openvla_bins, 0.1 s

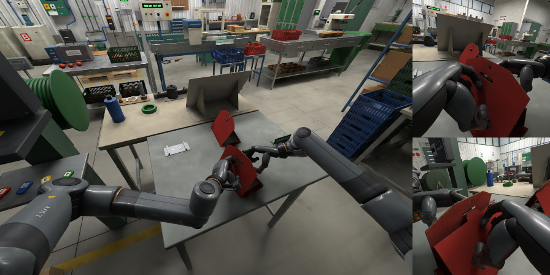R 173 122 626, -60 79 11, -72 -59 37, 17, tips 17 23 108, 26 69 109, 6 44 75, -13 40 67. L 122 137 594, 70 32 64, 19 78 -59, 17, tips 17 -23 107, 26 -69 108, 6 -43 74, -13 -40 66. Base. Camera 1395, 0 -75 -67

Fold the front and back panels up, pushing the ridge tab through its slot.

129 127 128 128 128 128 46 128 128 128 128 128 128 128 128 128 128 128 128 129 128 129 128 128 128 45 128 128 128 128 128 128 128 128 128 128 128 128 128 128 128
